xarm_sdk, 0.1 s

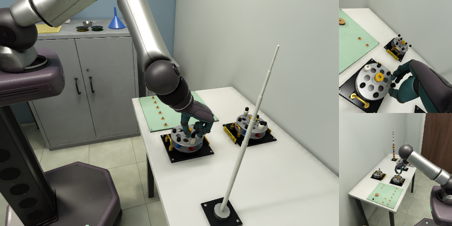R 460 -387 84, 0 0 -100, 99 -11 0, 18, tips 15 30 124, 23 63 126, 6 63 125, -10 40 63, -22 40 57. Base. Camera 151 -760 486, 42 71 -57, 87 -48 4
arm.set_servo_cartesian([460.1, -386.6, 84.1, -179.9, -0.2, 83.9])
arm.set_gripper_position(163)
arm.move_thumb(15.1, 29.6, 124.4)
arm.move_index(23.1, 63.4, 125.5)
arm.move_middle(6.1, 62.6, 125.3)
arm.move_ring(-10.2, 39.6, 63.2)
arm.move_little(-21.8, 39.7, 57.4)
base.move(0.0, 0.0, 0.0)

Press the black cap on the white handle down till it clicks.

arm.set_servo_cartesian([458.5, -386.5, 91.3, -179.9, -0.1, 83.9])
arm.set_gripper_position(134)
arm.move_thumb(14.7, 31.2, 123.9)
arm.move_index(23.1, 62.4, 125.3)
arm.move_middle(6.1, 62.4, 125.3)
arm.move_ring(-10.2, 39.7, 64.5)
arm.move_little(-21.7, 39.7, 58.9)
base.move(0.1, 0.0, 0.0)
